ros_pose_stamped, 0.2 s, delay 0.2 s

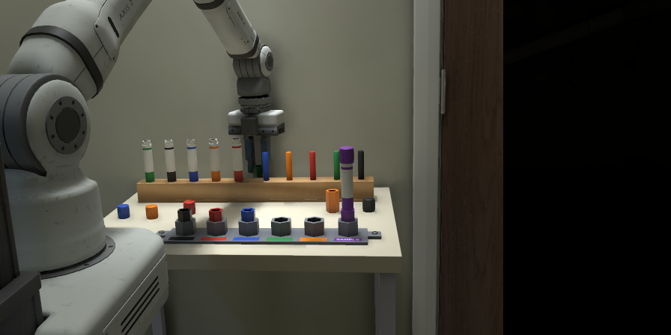R 670 -168 57, 0 0 -100, -24 -97 0, 21. Base. Camera -590 -374 353, 96 17 -23, 16 -99 -5
pose: {position: {x: 0.6700, y: -0.1676, z: 0.0574}, orientation: {x: 0.992, y: -0.122, z: 0.001, w: 0.000}}
gripper: {position: 0.0214}
base: {forward: 0.0000, left: 0.0000, turn_left: 0.000}

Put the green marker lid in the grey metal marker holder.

pose: {position: {x: 0.6488, y: -0.1739, z: 0.1420}, orientation: {x: 0.995, y: -0.097, z: -0.003, w: 0.001}}
gripper: {position: 0.0166}
